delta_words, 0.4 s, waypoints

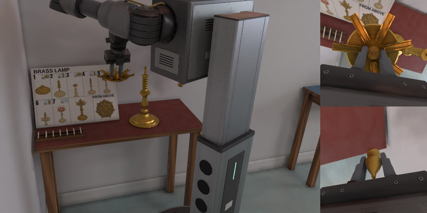R 149 631 1723, -14 95 28, -36 -31 88, 33. L -189 499 1430, -13 95 30, 92 0 40, 29. Base. Camera 1496, 2 42 91, 100 -4 0

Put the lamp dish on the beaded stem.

R right 1 up 1 tipaway 0 close 33 L right 103 up 90 away 56 cw 2 close 29
